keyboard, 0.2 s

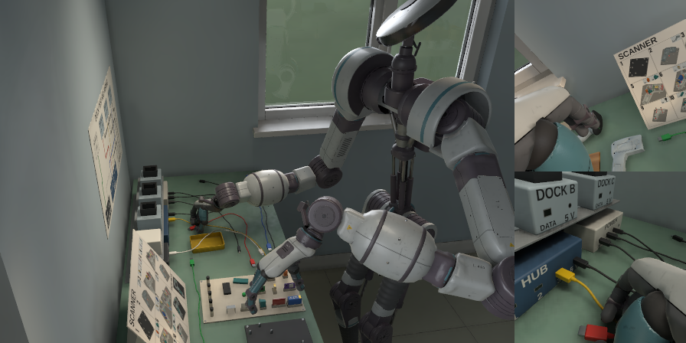R -254 1188 1650, -36 91 -19, -40 3 92, 14, tips 24 34 133, 26 82 136, 9 55 93. L 54 859 911, 0 100 0, 89 0 46, 119, tips 21 14 152, 30 -130 154, 6 -130 154. Base. Camera 1911, 0 49 87, 100 -1 0

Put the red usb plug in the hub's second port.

R> a1 f4
